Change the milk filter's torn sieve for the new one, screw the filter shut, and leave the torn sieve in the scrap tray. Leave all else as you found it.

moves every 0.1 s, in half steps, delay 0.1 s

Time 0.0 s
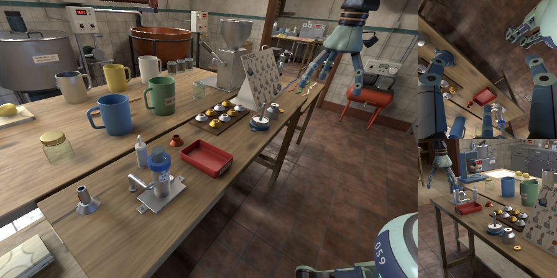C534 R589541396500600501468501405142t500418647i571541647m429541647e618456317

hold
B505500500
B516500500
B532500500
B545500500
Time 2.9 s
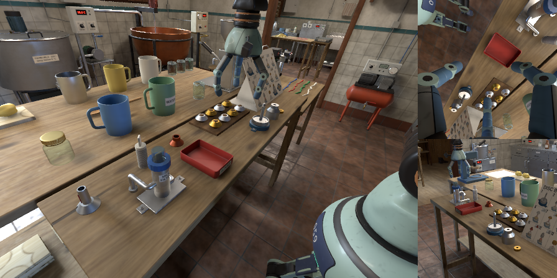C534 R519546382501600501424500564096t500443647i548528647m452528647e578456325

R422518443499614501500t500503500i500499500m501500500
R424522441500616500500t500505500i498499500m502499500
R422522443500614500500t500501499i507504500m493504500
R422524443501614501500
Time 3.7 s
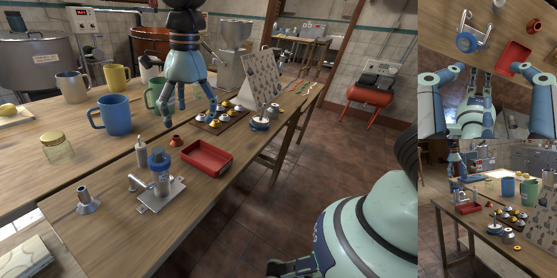C534 R485555357501600501574499567091t500446646i547527647m454527647e561462326

R437536453500608503500
R454536464501586501500
R474532479500554500500
R487522491500528500500
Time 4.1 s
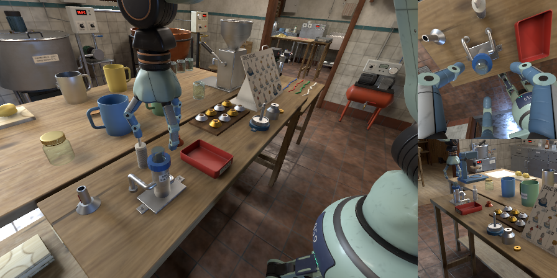C534 R473563348501600500600499503092t500446646i547527647m453527647e551467326

hold
hold
R503498500499500501500
hold
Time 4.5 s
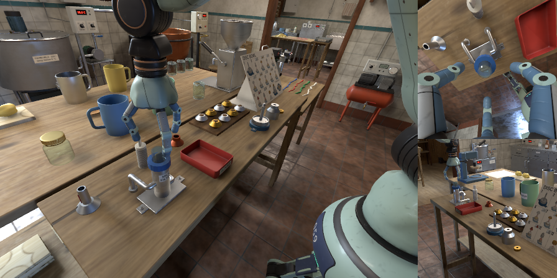C534 R472565347500600500600500496092t500446646i547527647m453527647e549469326

R500500500
R499504499t500505500i496498500m504497500
R496518496
R493534496t500505500i496498500m504498500
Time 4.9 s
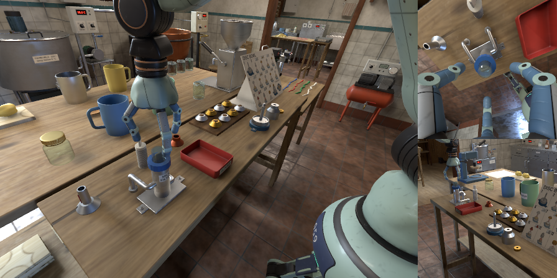C534 R472565347500600500600500495088t500449646i545526647m455526647e549469326

R493544496t500505500i496497500m505498500
R497546497t500505500i496497500m504498500
R500546500t500505500i496497500m504497500
R500542500t500505500i496498500m504497500
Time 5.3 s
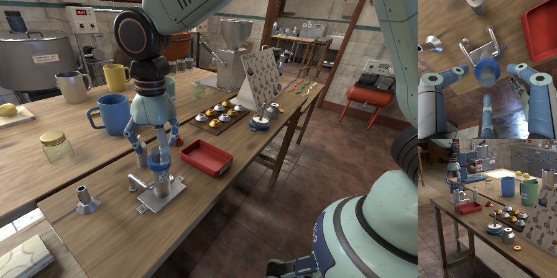C534 R471575346500600500600500495076t500455646i541523647m460523647e545471326

R501534499t500505500i495498500m504498500
R501524499t500505500i495498500m504498500
R500512500t500505500i496498500m504498500
Rt500505500i496497500m504498500
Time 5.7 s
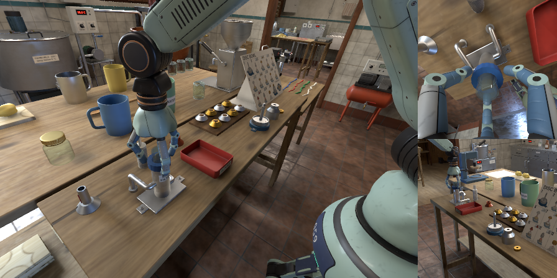C534 R471581346500600500600500495065t500461646i535521647m464521647e542474327

Rt500505500i496497500m504498500
Rt500499500i496497500m505497500
Rt500499500i499500500
Rm504497500
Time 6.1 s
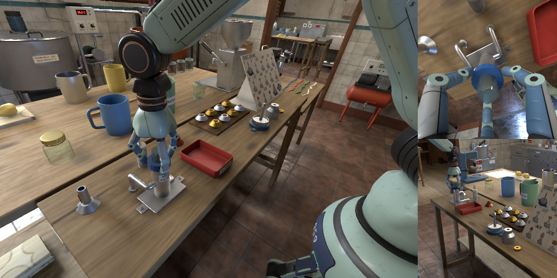C534 R471581346500600500600500496057t500463647i532519647m469518647e542474327

Rm504497500
Rm502499500
R500500500500498500500t500509498i488493497m511494497
R500500500500486500500t500518495i477487492m521488491
R500500500500470500500t500524491i470483486m529484485
R500500500500444500500
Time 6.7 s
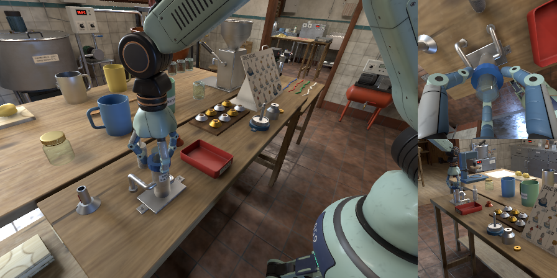C534 R471581346500600500600500500053t500464646i531518647m472515647e542474327

R500500500500418500500i474481487m531487485
R500498497500402500500i476480487m531489485
R500498497499392501500t500522492
R499498499499390501500
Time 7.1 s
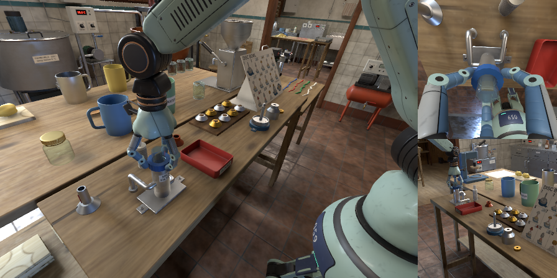C534 R471582347501600500585499552052t500466646i530519646m472515647e542474327

R499498499499390501500i472482486m528485485
R499496499499388501500
R499496499499388501500
R497496497499388501500
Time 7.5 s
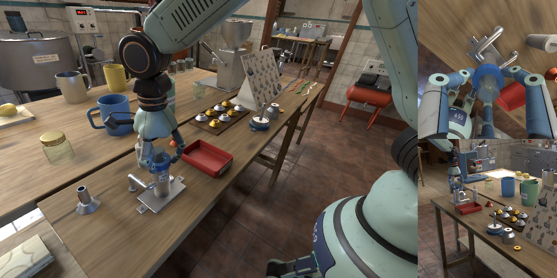C534 R471581347500600500519500598052t500467646i531518646m473517646e542474327

R497496497499388501500
R498494496497388500500
R498494496497388500500
R498494496499388501500
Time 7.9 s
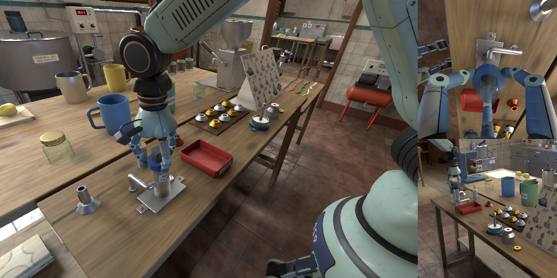C534 R471581347500600500441500581052t500467646i530519646m472517646e542474327

R500494494499388501500
R500494494499388499500
R500494494499392499500
R501494493497390500500
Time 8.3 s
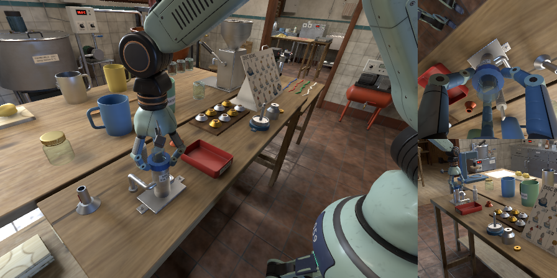C534 R471581347500600500400500509052t500467646i530519646m472516646e542474327

R503494494499390501500t500520493m530486486
R503494494500390500500
R503494494499390499500i474481487m531487485
R504494496499388499500
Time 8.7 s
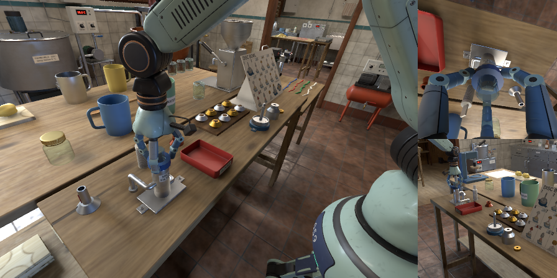C534 R471581347499600501425500433052t500466646i529519646m471515646e542473327

R504494496499390499500
R504494496499388499500
R506494497499390499500
R506494497499390501500
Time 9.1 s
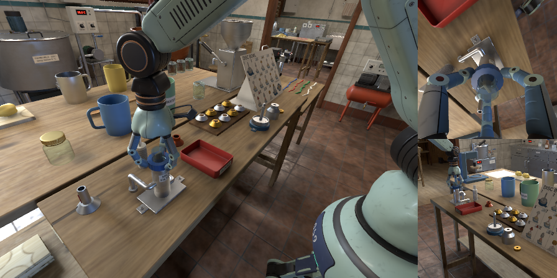C534 R470581347500600500500500400052t500465646i530518646m472515646e542474327

R504494498499390501500
R504494498500388500500t500522492i473483487
R503494500500400500500
R503494500499438499500
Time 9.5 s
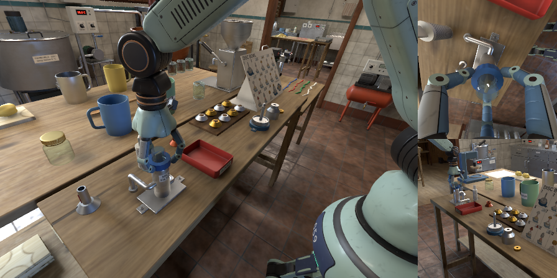C534 R471581346499600500574501432052t500465646i531517646m473515646e542473327

R503494500499476499500
R503496500500496500500
hold
hold
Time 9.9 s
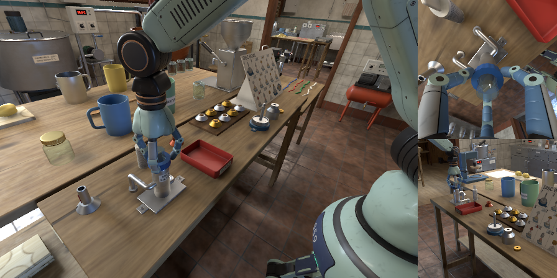C534 R471581346500600500590500456052t500465646i531517646m473516646e542473327

R500498503500498500500t500517494i478488491m523490490
R500500503t500506499i492496498m508497498
R500500503500510500500t500499500i501500500m499500500
R500500503500528500500t500496500i503501500m498501500
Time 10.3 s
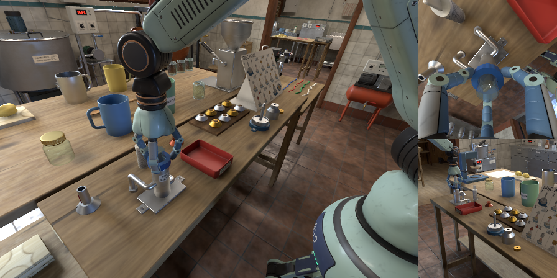C534 R471581346500600500590500457053t500465646i531518646m472516646e542474327

R500500503501566499500t500495500i504501500m496502500
R501500501501600499500
R500500500500616500500t500499500
R500500500500618500500m497501500
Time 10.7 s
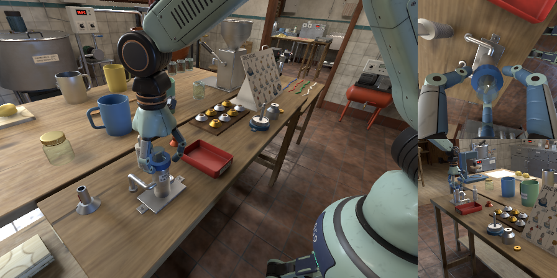C534 R471581347500600500562500421061t500460646i535519647m468519647e542474327

R500500500501620499500t500499500
R500500500501618499500t500499500i500501500m498501500
R500500500500616500500m499501500
R500500500500618500500
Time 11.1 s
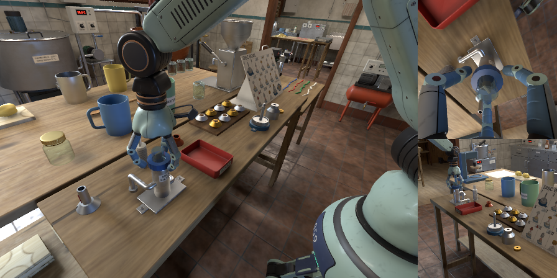C534 R471581347500600500477500403064t500460646i535520647m466519647e542474327

R500500500500620500500
R499500499501622499500
R500500500501620499500
R500500500500618500500
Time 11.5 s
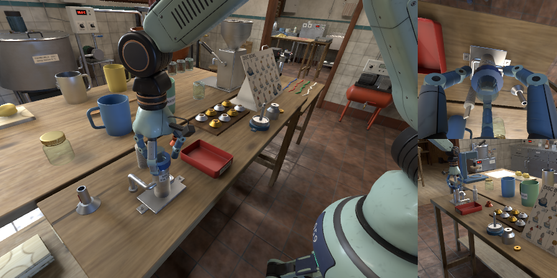C534 R471581347500600500410500457065t500459646i535520647m465520647e542474327

R500500500500620500500
R500500500500620500500
R500500500500620500500
R500500500501620499500
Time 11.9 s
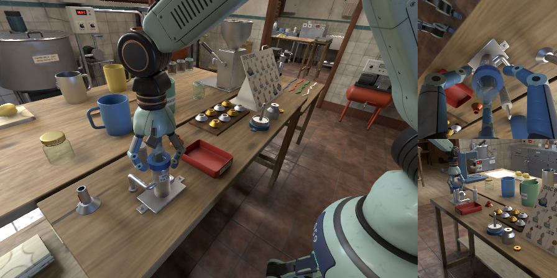C534 R471581347500600500410500543065t500459646i535520647m465520647e542474327

R500500500501618499500
R500500500500618500500
R500500500500618500500
R500500500501618499500
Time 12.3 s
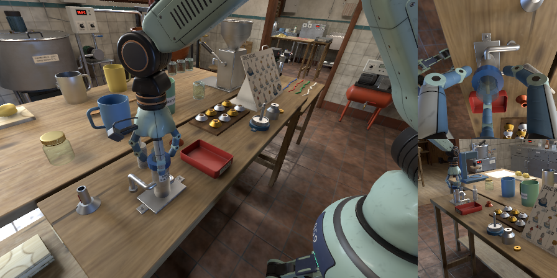C534 R471581347500600500478500597065t500459646i535520647m465520647e542474327

R500500500501618499500
R500500500503618500500
R500500500503620500500
R500498500500618500500
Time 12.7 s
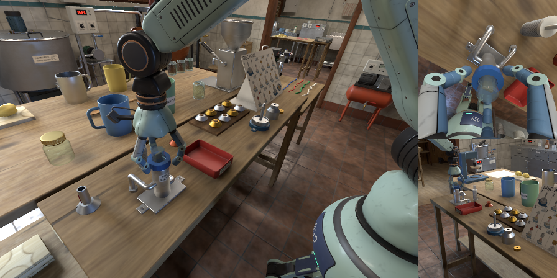C534 R471581347500600500562500579065t500459646i535520647m465520647e542474327

R500500500500620500500
R500500500501612499500
R500500500501570499500
hold
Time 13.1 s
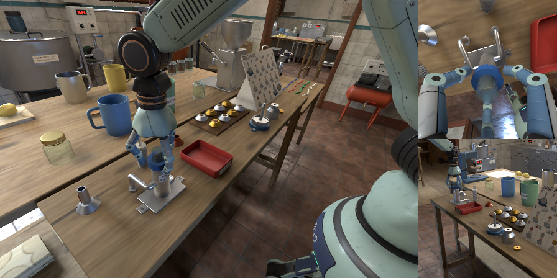C534 R471581347500600500600500503065t500459646i535520647m465520647e542474327

hold
hold
R500500500500496500500t500505500i496498500m504497500
R500500500500492500500
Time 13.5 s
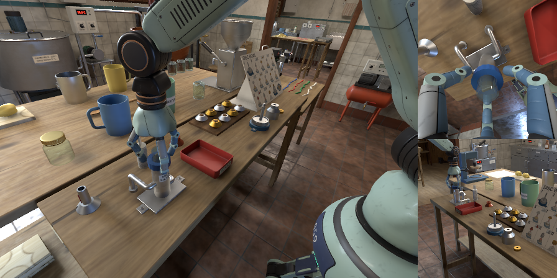C534 R471581347500600500600500493065t500459646i535520647m465520647e542474327

R500500500500486500500t500505500i496498500m504497500
R500500500500472500500t500505500i496497500m505498500
R500500500499436501500t500499500i496497500m501500500
R500500500499402501500t500504499i496497499m505498499
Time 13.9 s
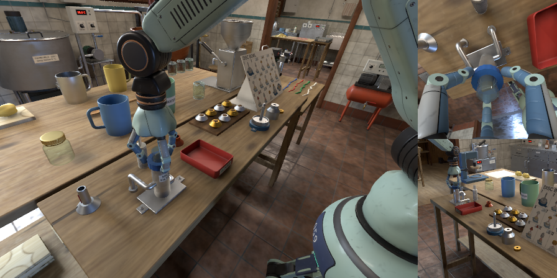C534 R471581347500600500600500505056t500464647i531518647m469517647e542474327

R500500500499388501500t500513496i485491494m516491494
R499498499500384500500t500522492i475485489m526485488
R500498500500382500500t500524491i472483486m529483485
R500496500499380501500
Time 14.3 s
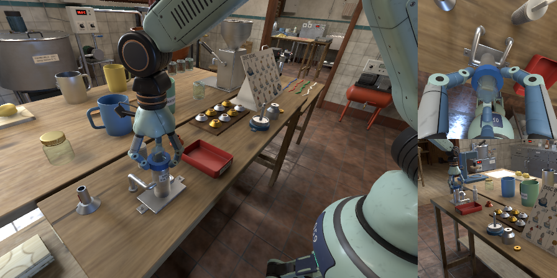C534 R471581347500600500567500574052t500466646i529517646m470517646e542474327

R500496500499382501500m528483486
R500496500499380501500
R500494500500380500500
R500494500500382500500
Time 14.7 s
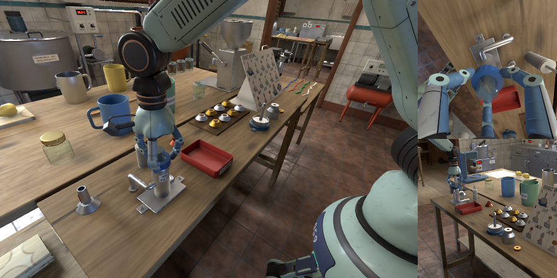C534 R471581347500600500483500599052t500466646i529517646m470517646e542474327

R500494500497382500500
R500494500497382500500
R500494500500382500500
R501494499500380500500
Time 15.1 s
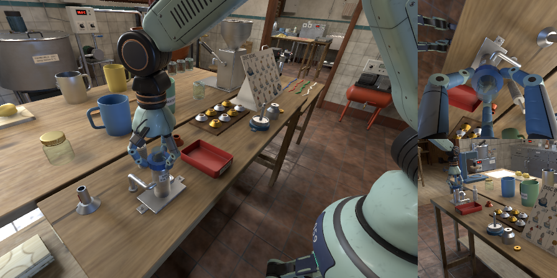C534 R471581347500600500413500549052t500466646i528517646m470516646e542474327

R500494500499380501500
R500494500499382501500
R500494500500382500500
R500494500499382499500
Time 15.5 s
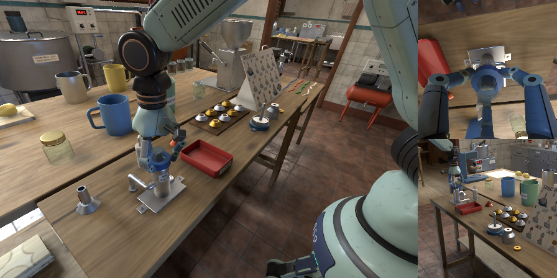C534 R471581347499600500407500463052t500466646i528517646m470516646e543473327

R500494500499384499500
R500494500499380501500
R500494500499380501500
R500494500500380500500
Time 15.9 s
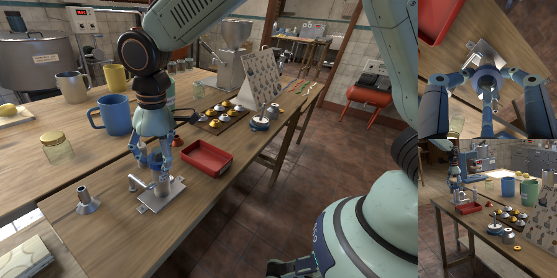C534 R471580347500600500469500405052t500466646i529517646m471517646e542473327

R500494500500384500500
R500494500500380500500
R500494500499382501500
R500494500499390501500
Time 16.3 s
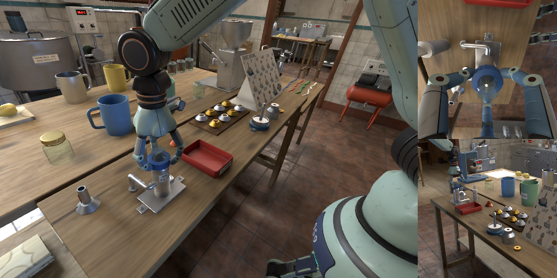C534 R471580347500600500556500417052t500466646i529517646m470517646e542473327

R500494500500430500500i474483487m527482486
hold
hold
R499494499500500500500
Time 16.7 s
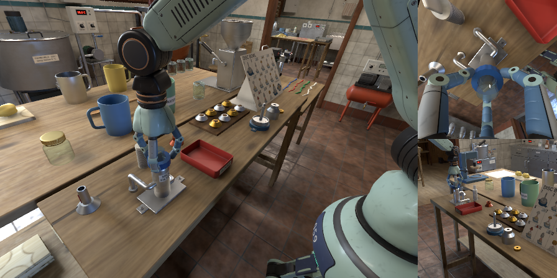C534 R471580347500600500590500456052t500466646i529517646m470516646e543473327

R499496499t500517494i480487491m521486491
R500498500500498500500t500506499i493495498m508495498
R500500500t500499500i501500500m499500500
R500500500500508500500t500497500i503501500m497501500
R501500499500526500500t500496500i504502500m496502500
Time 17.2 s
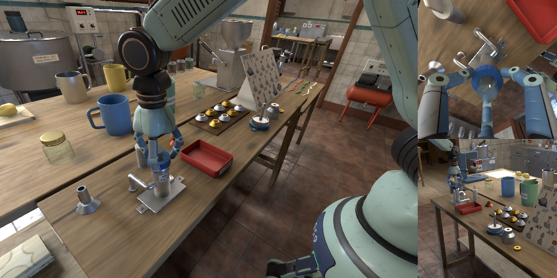C534 R471580347500600500590500457054t500465646i530518647m469517647e542473327

R501500499500564500500
R500502500500600497500
R500502500500616497500t500499500i502501500m499501500
R500500500501618499500t500499500m499501500
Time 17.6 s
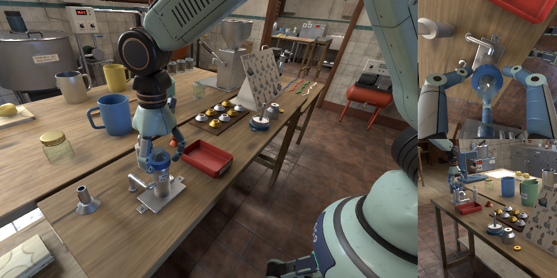C534 R471580347500600500562500421062t500461646i533520646m466519647e542473327

R500500500501620499500t500499500
R500500500500620500500t500499500
R500500500500618500500
R500500500501620499500
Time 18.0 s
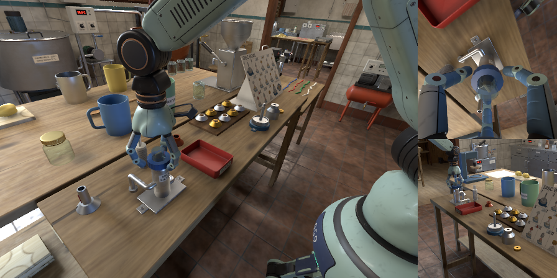C534 R471580347500600500478500402064t500460646i535520646m465520647e542474327

R500500500501618499500
R500500500501618499500
R500500500500618500500
R500500500500620500500
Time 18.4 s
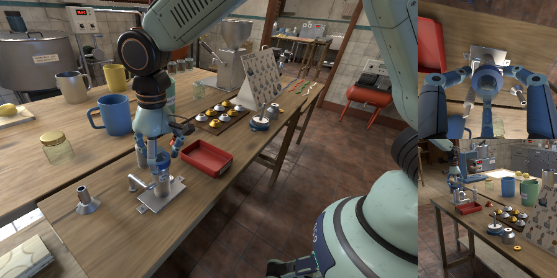C534 R471580347500600500410500456064t500460646i535520646m465520647e542474327

R500498500501618499500
R500500500501618499500
R500500500501620499500
R500500500500618500500
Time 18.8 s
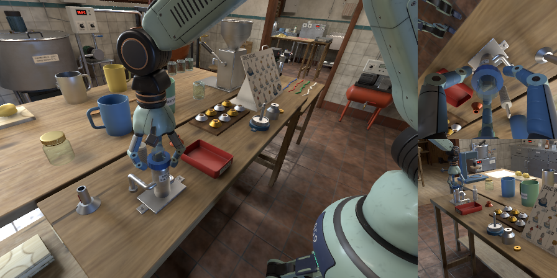C534 R471580347500600500410500543064t500460646i535520646m465520647e542474327

R500500500501620501500
R500500500501620499500
R500500500501620499500
R500500500500620500500
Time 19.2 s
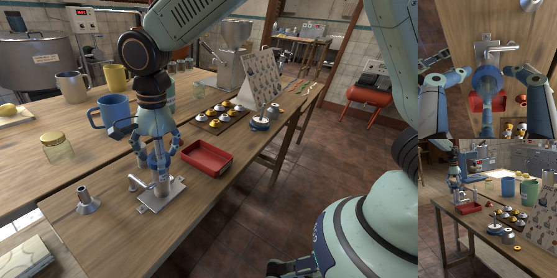C534 R471580347500600500477500597064t500460646i535520646m465520647e542474327

R500500500501620501500
R500500500501620499500
R500500500501618499500
R500500500501618499500
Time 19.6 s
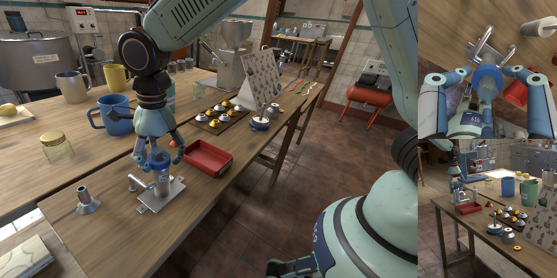C534 R471580347500600500562500579064t500460646i535520646m465520647e542474327

R500500500500620500500
R500500500501612501500
R500500500501570499500
R499498499500524500500
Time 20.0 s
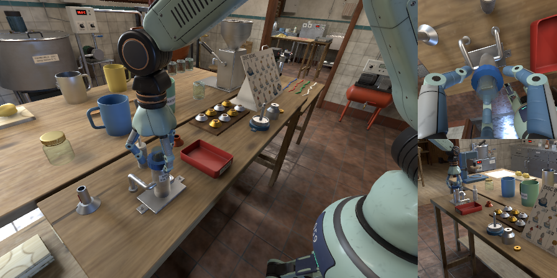C534 R471580347500600500600500503064t500460646i535520646m465520647e542473327

R500500500
hold
R500500500t500505500i496497500m505498500
R499500499500496500500
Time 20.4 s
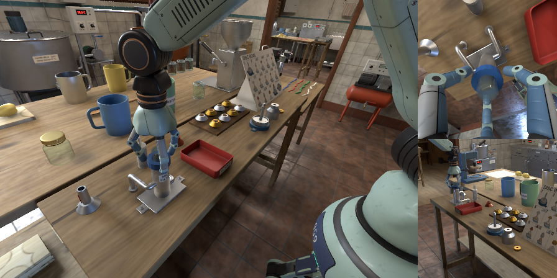C534 R471580347500600500600500493064t500460646i535520646m465520647e543473327

R500500500500490500500t500505500i496497500
R500500500500484500500t500505500i496498500m504497500
R500500500500474500500t500499500i501500500m501499500
R500500500500438500500t500508498i490494497m511494497
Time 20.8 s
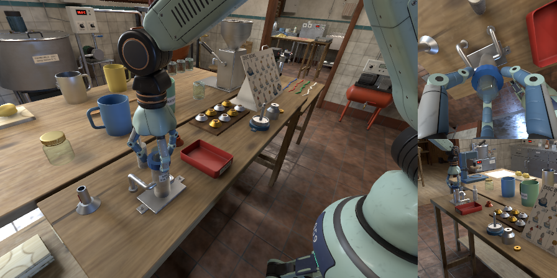C534 R471580347500600500600500499056t500464647i531518647m469518647e542473327

R500500500500402500500t500517494i479487491m522488491
R500498500500384500500t500524491i471482486m529485486
R500498500500382500500
R500496500499382501500
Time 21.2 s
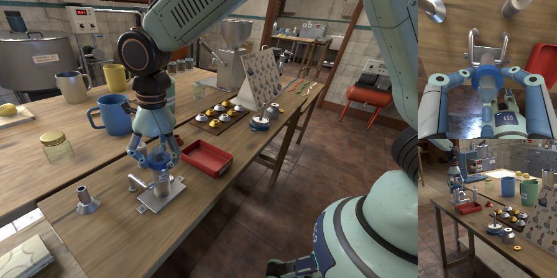C534 R471580347500600500581500559052t500466646i529518646m471516646e542474327

R500496500499382501500i473482487
R500496500500382500500
R500494500500382500500
R500494500497380500500
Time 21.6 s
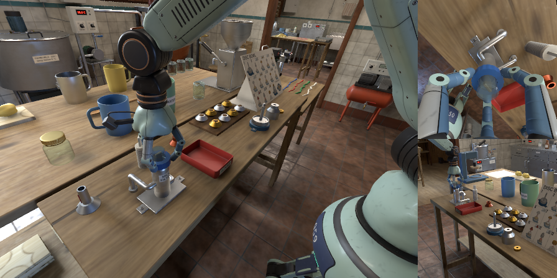C534 R471580347500600501506500600051t500467646i529518646m471516646e543473327

R499494499497382500500
R499494499499382501500
R499494499499380501500
R499494499500380500500
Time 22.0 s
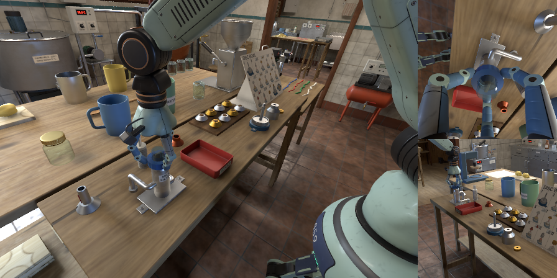C534 R471580347500600500426500567051t500467646i529518646m471516646e543473327

R499494499500382500500i474481487m529487487
R499494499499382501500
R501494499497382500500
R500494497499382499500
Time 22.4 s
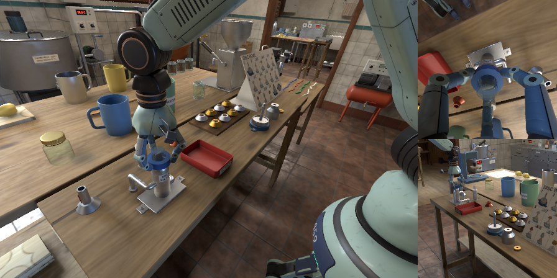C534 R471580347500600500401500485051t500466646i530517646m471516646e543473327

R500494497500382500500
R501494499499382501500
R501494499499380501500
R501494499500382500500
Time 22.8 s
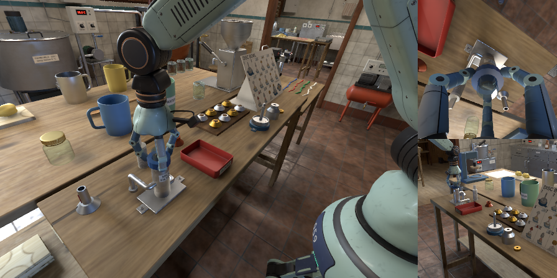C534 R471580347500600500450500414051t500466646i530517646m472517646e543473327

R501494499500382500500
R501494499500380500500
R503494500500382500500
R503494500500382500500
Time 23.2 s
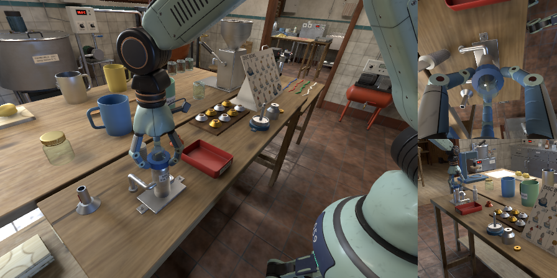C534 R471580347500600500536500407051t500466646i530517646m472517646e543473327

R503494500499390501500
R501494501499432501500
R501494501500474500500
hold
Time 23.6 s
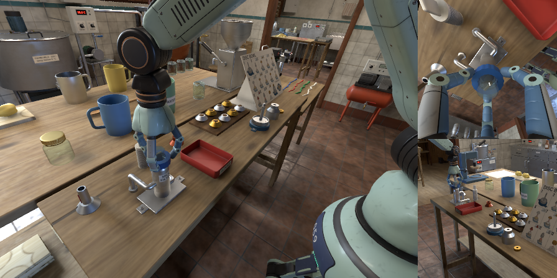C534 R471580347500600500589500454051t500466646i530517646m472517646e543473327

hold
R501498501500498500500t500511497i485490495m514492495
R501500501t500499500i499500500m500499500
R501500501500508500500t500498500i502501500m498501500
